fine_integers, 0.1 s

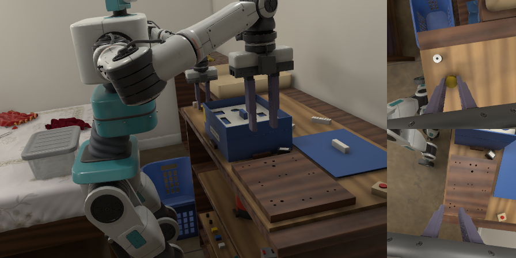R 370 -423 214, 0 0 -100, 100 7 0, 37. L 346 358 36, -1 11 -99, 100 8 0, 28. Base. Camera 132 -1187 510, 10 93 -35, 99 -14 -10
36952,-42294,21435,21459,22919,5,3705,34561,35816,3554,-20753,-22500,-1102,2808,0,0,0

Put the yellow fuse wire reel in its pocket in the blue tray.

36953,-42293,21441,21460,22921,5,3705,34613,35751,5101,-20756,-22513,-1107,3,1,2,-3
